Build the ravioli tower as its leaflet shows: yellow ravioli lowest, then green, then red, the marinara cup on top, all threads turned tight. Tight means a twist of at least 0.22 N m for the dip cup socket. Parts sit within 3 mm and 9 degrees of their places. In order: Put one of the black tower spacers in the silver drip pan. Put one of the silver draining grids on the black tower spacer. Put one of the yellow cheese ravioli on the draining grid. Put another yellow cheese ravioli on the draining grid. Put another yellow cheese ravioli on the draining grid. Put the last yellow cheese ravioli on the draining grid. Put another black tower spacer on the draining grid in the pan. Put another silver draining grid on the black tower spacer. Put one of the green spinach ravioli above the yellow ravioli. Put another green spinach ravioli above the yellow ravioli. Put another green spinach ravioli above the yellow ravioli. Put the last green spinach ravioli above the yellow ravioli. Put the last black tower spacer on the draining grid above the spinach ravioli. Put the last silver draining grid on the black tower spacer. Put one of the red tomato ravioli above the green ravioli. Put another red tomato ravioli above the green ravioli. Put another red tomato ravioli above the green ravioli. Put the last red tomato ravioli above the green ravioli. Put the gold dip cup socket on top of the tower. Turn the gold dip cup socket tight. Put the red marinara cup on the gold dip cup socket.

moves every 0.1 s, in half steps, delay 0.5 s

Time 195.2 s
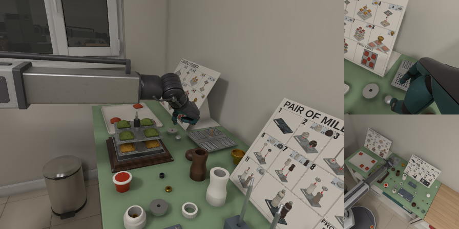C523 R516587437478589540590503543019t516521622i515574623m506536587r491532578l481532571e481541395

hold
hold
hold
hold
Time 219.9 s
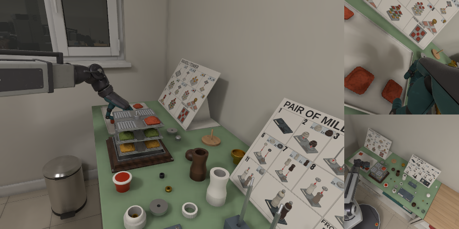C523 R446601462491599495597510522025t516517607i517579605m506536586r492531578l482532570e411544434

R502508499
R502518499499502502500
R504528499
R504534499
R502532499
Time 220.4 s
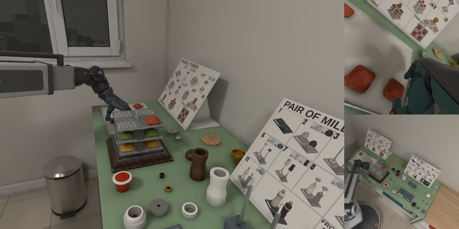C523 R446602462490599495597510522025t516517607i517579605m506536586r492531578l482532570e411546434

R501522498
R501510498
hold
Rt500502499i500498501
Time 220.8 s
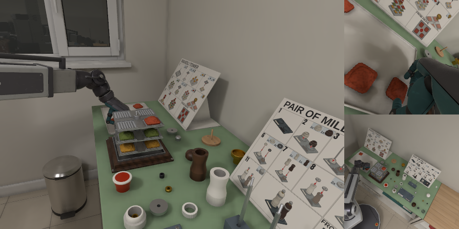C523 R446607462490599495597511521025t516517607i517579605m506536586r492531578l482532570e411549435

Rt501504498i500495501
Rt501504498
Rt500501500i500499500
Rt499504499i500496498m500500499r500500498l501500499
Rt499508498i501491497m501498496r500499496l501499496
Rt501511497i502489496l502499496
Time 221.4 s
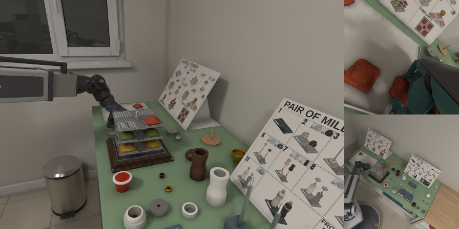C523 R446611462490599495597511521025t516517607i517579605m506536586r492531578l482532570e412553435

Ri502490497m500498496r500499496l502499496
Rt501512497i501490498m500498496r500499496l502500496
R502502499t501512496m500499496r500499496l501499496
Ri501491498m500499496r500499496l501499496
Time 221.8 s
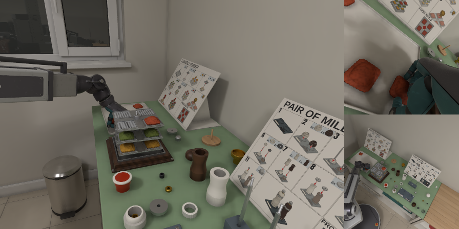C523 R446611462490599495597511521022t517519606i516577605m506536586r492531578l482532570e411553435

R502500499m500499496r500499496l500499496
R502488499m500499496r500499496
R502472499500502500500m500499496r500499496
R502452494500508500500m500499496r500499496l500501498
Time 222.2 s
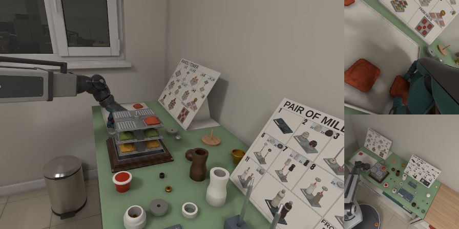C523 R446611462490599495597511521019t516520606i517575604m506534581r492530574l483531565e412553435

R503434488500518500500
R508420481498532499500i502490497m500500497r500500497
R509412476499544498500
R509418476499554498500
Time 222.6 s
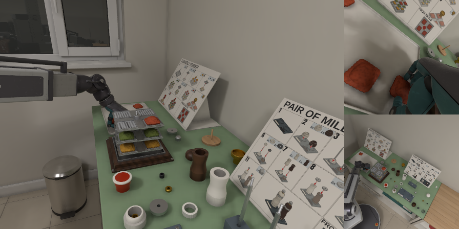C523 R446610462490599495597511521018t517521606i517575604m507532576r492529569l483530559e412552435

R509430478497558497500t500510497m500501498r500501498
R511444478497560497500
R513456477496560499500
R515466469496560499500
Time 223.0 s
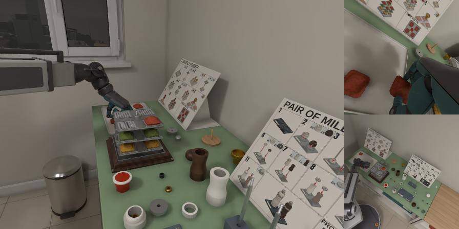C523 R447596460490599496599511507017t517521606i517575605m507532572r492528566l483531557e411541436

R518470459497560497500
R523472442497560497500
R526474431496560499500
R529476421498556499500
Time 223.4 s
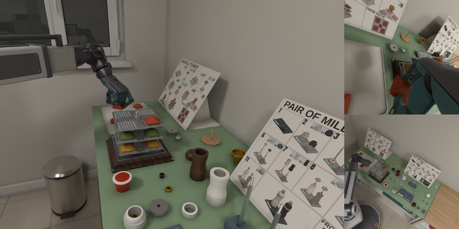C523 R448581455491600500594508466018t516521606i517575605m507532570r492529565l483531557e412528441

R530478419499548498500
R524484432496538499500
R518492453496530499500
R511506476498516499500
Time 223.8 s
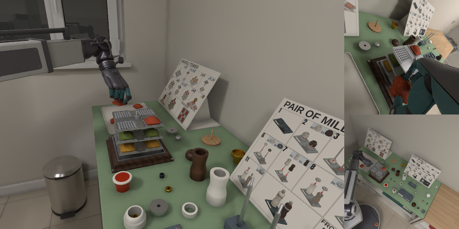C523 R452574447494600502569506428018t516521606i517575605m507533570r492529565l483531557e419523443

R505516489498506499500
R503512497
hold
hold
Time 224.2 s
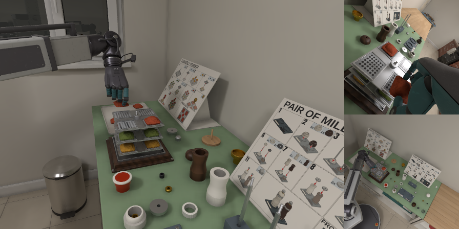C523 R457569431496600503539505408018t516521606i517575605m507533570r492529565l483531557e428519435

hold
R503506497
R503514497
R503522497
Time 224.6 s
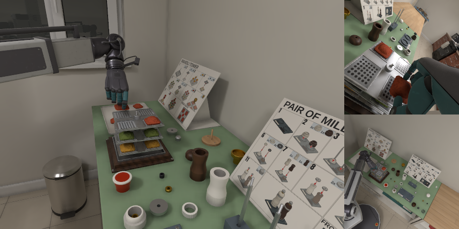C523 R458571428497600503532504405018t516521606i517575605m507533570r492529565l483531557e431521434

R502526499502500501500
R502522499t502510497i501490497r499500498l501500500
R502516499t501508498i500492498r500500499
Rt500503499i500497499l501500500
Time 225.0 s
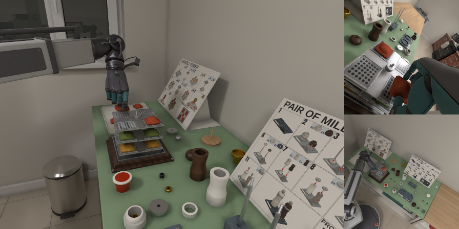C523 R458572428497600502532503405018t516521606i517575605m507533570r492529565l483531557e431522434

Rt499500500i500501500r500500501l500500501
Rt499499500
Ri500502500
Rt500498501r500500499
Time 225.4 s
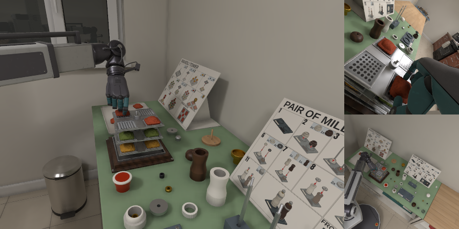C523 R458577428496600503532504405018t517521606i517575605m507533570r492529564l483531557e431526433

Rt500497501i500503500m500500504r500500502l500500502
Rm500501510r500500503l500499505
Rt500498500m500501511r499502509l500501509
Ri499500500m500502511r499502508l500501506
